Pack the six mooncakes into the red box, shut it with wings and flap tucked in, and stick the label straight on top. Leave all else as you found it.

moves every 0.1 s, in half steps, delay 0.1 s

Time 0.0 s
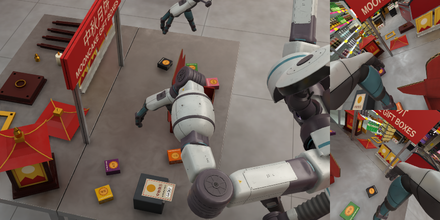C548 R518808661501600500401501490119t521486652i530630654m506630655e644709645 L492813521500600500599500511119t522514652i530370654m506370654e532768409

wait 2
L500502500
R500502500e497494502 Le502496499
Re495490506 Le502492499
Re495486506 Le502490499
Re493486508 Le502492499
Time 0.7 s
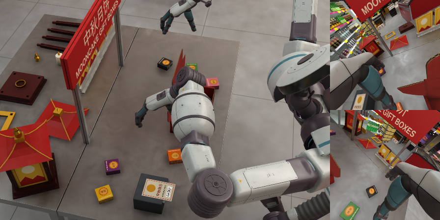C548 R517808661501600500401501490119t521486652i530630654m506630655e644707646 L492813521500600500599500511119t522514652i530370654m506370654e533767409

Re493484508 L500502500e503488498
Re492482509 Le504484499
Re490480510 L500502500e504484499
R500502500e488478511 Le504484499
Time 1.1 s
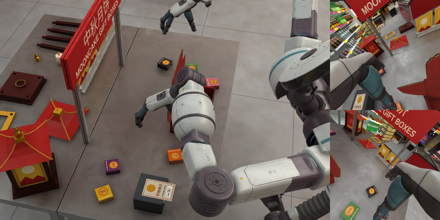C548 R517808661501600500401501490119t521486652i530630654m506630655e642704648 L492813521500600500599500511119t522514652i530370654m506370654e533764409

Re487476512 Le504482499
Re487474512 Le504480499
Re487474512 Le504480499
Re487476512 Le504480499
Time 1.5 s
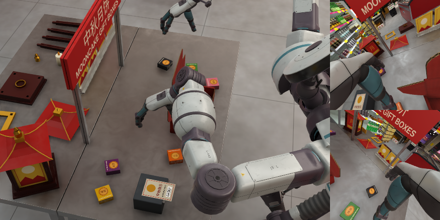C548 R518809661501600500401501490119t521486652i530630654m506630655e640699650 L492813521500600500599500511119t522514652i530370654m506370654e534760409

Re487476512 Le504480499
Re487476512 Le504480499
Re485476514 Le506480501
Re482474513 Le506476501
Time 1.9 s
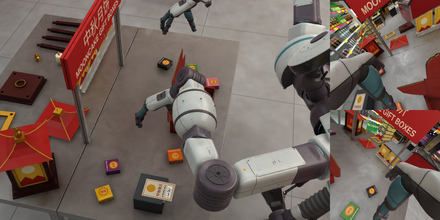C548 R518809661501600500401501490119t521486652i530630654m506630655e638694653 L492813521500600500599500511119t522514652i530370654m506370654e535756409

Re482474513 Le506476501
Re482474513 L500502500e506476501
Re482476513 Le507474502
Re482476513 Le507474502
